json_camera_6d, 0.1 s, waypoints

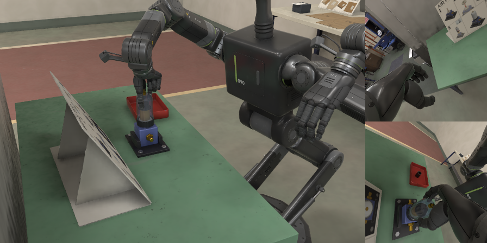R -124 -67 1215, 0 89 46, 15 -45 88, 51, tips 14 13 124, 24 79 125, 6 80 125, -10 42 57, -22 41 51. L 298 17 869, 0 89 46, 82 -26 51, 52, tips 15 -13 124, 21 -80 125, 4 -80 125, -12 -81 122, -28 -83 109. Base. Camera 652, 0 -89 -45
{"right": {"position": [-0.124, -0.067, 1.215], "rotation": [-0.988, -0.071, 0.134, 0.152, -0.450, 0.880], "gripper": 0.051, "thumb": [0.014, 0.013, 0.124], "index": [0.024, 0.079, 0.125], "middle": [0.006, 0.080, 0.125], "ring": [-0.010, 0.042, 0.057], "little": [-0.022, 0.041, 0.051]}, "left": {"position": [0.298, 0.017, 0.869], "rotation": [-0.571, -0.372, 0.731, 0.821, -0.262, 0.508], "gripper": 0.052, "thumb": [0.015, -0.013, 0.124], "index": [0.021, -0.080, 0.125], "middle": [0.004, -0.080, 0.125], "ring": [-0.012, -0.081, 0.122], "little": [-0.028, -0.083, 0.109]}, "base": [0.000, 0.000, 0.000]}

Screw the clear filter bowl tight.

{"right": {"position": [-0.123, -0.067, 1.216], "rotation": [-1.000, 0.019, -0.025, -0.031, -0.454, 0.890], "gripper": 0.055, "thumb": [0.015, 0.011, 0.124], "index": [0.024, 0.082, 0.125], "middle": [0.006, 0.081, 0.125], "ring": [-0.011, 0.042, 0.057], "little": [-0.021, 0.040, 0.052]}, "left": {"position": [0.298, 0.017, 0.870], "rotation": [-0.571, -0.372, 0.732, 0.821, -0.261, 0.508], "gripper": 0.052, "thumb": [0.015, -0.013, 0.124], "index": [0.021, -0.080, 0.125], "middle": [0.004, -0.080, 0.125], "ring": [-0.012, -0.080, 0.122], "little": [-0.028, -0.083, 0.109]}, "base": [0.000, 0.001, 0.000]}
